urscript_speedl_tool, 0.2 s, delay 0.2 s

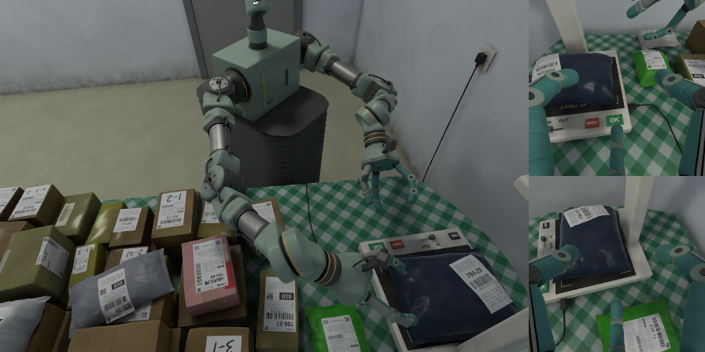R 210 585 208, 83 55 -10, -38 41 -83, 97, tips 0 -56 146, 49 28 146, -49 28 147. L 265 587 436, 0 41 -91, -87 -45 -21, 96, tips 0 56 147, 49 -29 147, -48 -28 146. Camera 798, -5 73 68, 100 7 0

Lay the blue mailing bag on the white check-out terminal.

speedl(in_tool([0.001, -0.005, 0.003, 0.00, 0.00, 0.00]), a=5) # right
rq_move(82) # right
set_thumb([0.000, 0.000, 0.000]) # right
set_index([0.000, 0.000, 0.000]) # right
set_middle([0.000, 0.000, 0.000]) # right
speedl(in_tool([0.002, -0.004, 0.004, 0.00, 0.00, 0.00]), a=5) # left
rq_move(82) # left
set_thumb([0.000, 0.000, 0.000]) # left
set_index([0.000, 0.000, 0.000]) # left
set_middle([0.000, 0.000, 0.000]) # left
